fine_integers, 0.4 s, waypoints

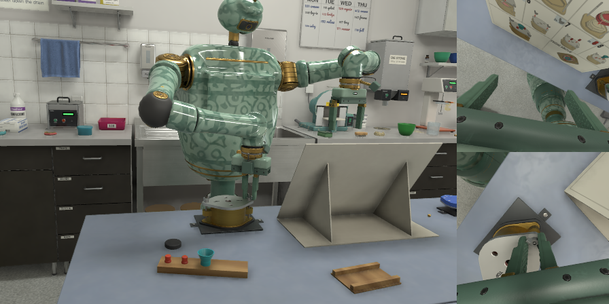R 341 -93 87, 0 0 -100, 76 66 0, 18. L 383 240 296, 0 0 -100, 0 -100 0, 110. Base. Camera 1243 -685 443, -85 48 -20, 48 87 4
34149,-9349,8669,13023,28559,1,1764,38312,23982,29585,31410,16,5,11000,0,0,0

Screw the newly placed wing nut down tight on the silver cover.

34263,-9347,8642,16461,26747,34,1481,38357,23969,29571,31412,16,5,11000,4,-4,1
